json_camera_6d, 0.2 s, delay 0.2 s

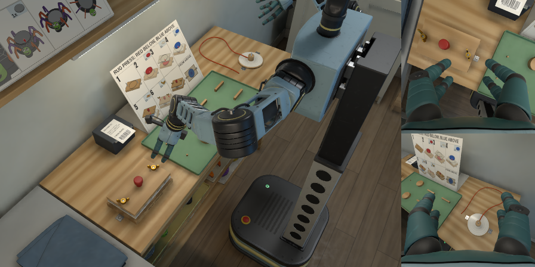R 263 -526 1557, -83 36 42, 3 -73 69, 112, tips 19 -66 131, 19 66 131, -19 66 131, -19 -66 131. L -131 52 1220, -36 59 72, 20 -71 68, 59, tips 19 37 131, 19 -37 131, -19 -37 131, -19 37 131. Base. Camera 1141, 0 -65 -76
{"right": {"position": [0.263, -0.526, 1.557], "rotation": [-0.552, -0.587, -0.592, 0.035, -0.726, 0.687], "gripper": 0.112, "thumb": [0.019, -0.066, 0.131], "index": [0.019, 0.066, 0.131], "middle": [-0.019, 0.066, 0.131], "ring": [-0.019, -0.066, 0.131]}, "left": {"position": [-0.131, 0.052, 1.220], "rotation": [-0.910, -0.389, -0.142, 0.196, -0.707, 0.679], "gripper": 0.059, "thumb": [0.019, 0.037, 0.131], "index": [0.019, -0.037, 0.131], "middle": [-0.019, -0.037, 0.131], "ring": [-0.019, 0.037, 0.131]}, "base": [0.000, 0.000, 0.000]}

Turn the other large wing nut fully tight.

{"right": {"position": [0.263, -0.526, 1.557], "rotation": [-0.553, -0.587, -0.592, 0.035, -0.726, 0.687], "gripper": 0.112, "thumb": [0.019, -0.066, 0.131], "index": [0.019, 0.066, 0.131], "middle": [-0.019, 0.066, 0.131], "ring": [-0.019, -0.066, 0.131]}, "left": {"position": [-0.125, 0.047, 1.214], "rotation": [-0.898, -0.408, -0.166, 0.194, -0.704, 0.683], "gripper": 0.059, "thumb": [0.019, 0.038, 0.131], "index": [0.019, -0.038, 0.131], "middle": [-0.019, -0.038, 0.131], "ring": [-0.019, 0.038, 0.131]}, "base": [0.000, 0.000, 0.000]}
